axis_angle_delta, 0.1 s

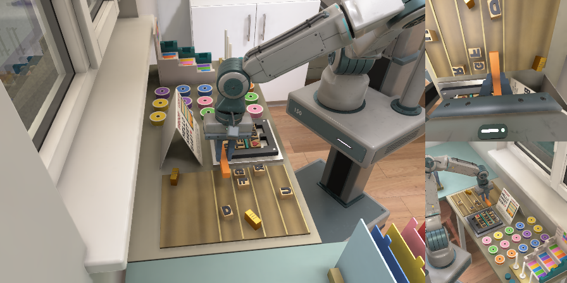R 551 46 68, 9 -4 -100, 90 -42 9, 17. Base. Camera 883 545 633, -39 -65 -65, -85 53 -2

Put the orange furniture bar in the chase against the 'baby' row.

position: -5.3 -1.7 0.0; rotation: 0.25 0.86 -0.45 1.1; gripper: 0.9
